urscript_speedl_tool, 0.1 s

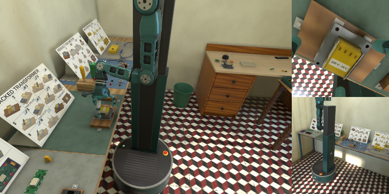R -230 687 772, -1 100 -1, 7 1 100, 118, tips 0 -74 153, 55 32 153, -55 32 153. Base. Camera 1573, 3 61 79, 100 -4 0

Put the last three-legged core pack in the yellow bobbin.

speedl(in_tool([0.003, 0.000, -0.008, 0.00, 0.00, 0.00]), a=5)
rq_move(43)
set_thumb([0.000, 0.020, 0.000])
set_index([0.000, 0.000, 0.000])
set_middle([0.000, 0.000, 0.000])
set_base([0.000, 0.000, 0.00])
